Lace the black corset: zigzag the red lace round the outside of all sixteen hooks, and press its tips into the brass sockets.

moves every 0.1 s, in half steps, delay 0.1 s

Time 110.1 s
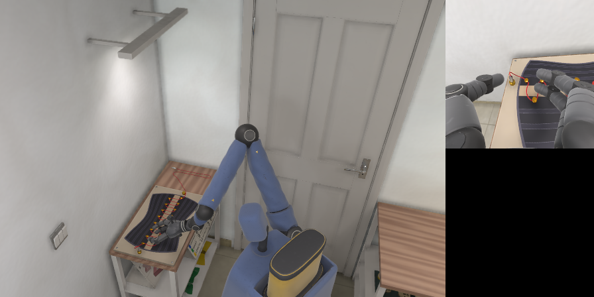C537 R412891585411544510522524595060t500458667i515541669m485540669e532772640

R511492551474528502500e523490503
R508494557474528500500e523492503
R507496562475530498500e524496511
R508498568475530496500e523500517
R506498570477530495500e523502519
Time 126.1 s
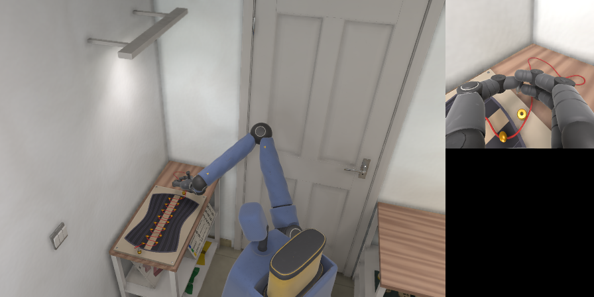C537 R436899699450542575586512550000t500488659i515500658m485513662e553793676

R508498475530482485500e478494487
R508498475529482488500e480496491
R507498479525484488500
R506502483519488491500
R502512488513492494500
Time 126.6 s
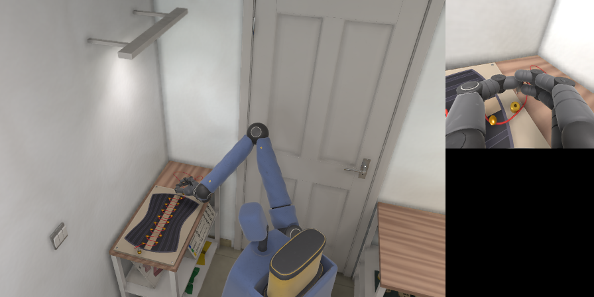C537 R438899694442530575576488564000t500488659i515500658m485513662e548790671

R501522492
R501516496
hold
hold
R499498496
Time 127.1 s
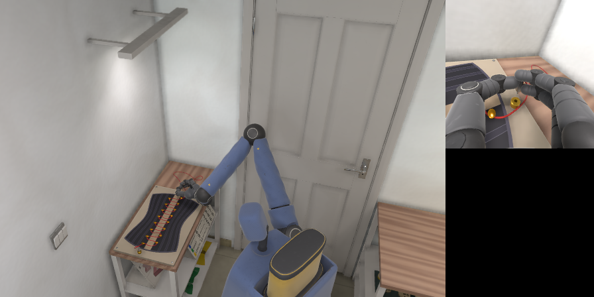C537 R439902693440528575574484565000t500488659i515500658m485513662e544792671

hold
hold
hold
hold
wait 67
R506508489
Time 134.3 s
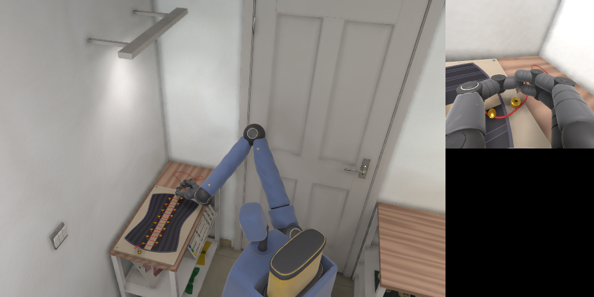C537 R438902693440528575574484565000t500488659i515500658m485513662e544792671

R512520484
R506518489502500500500
R499510496
R498506500
R500504502
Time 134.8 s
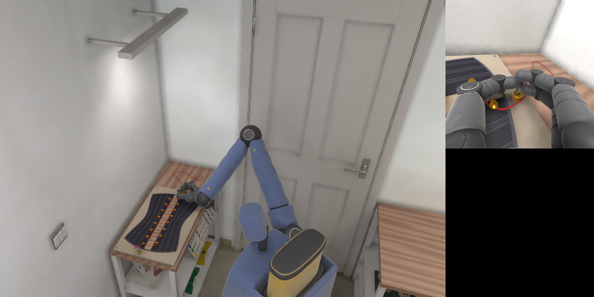C537 R440906691440528575574483565000t500488659i515500658m485513662e539793670

R498504502
R498506502m500491495
Rt500509495i500497499m500489495
Rt500510494i500496498m500488494
Rt500511493i500495497m500487494
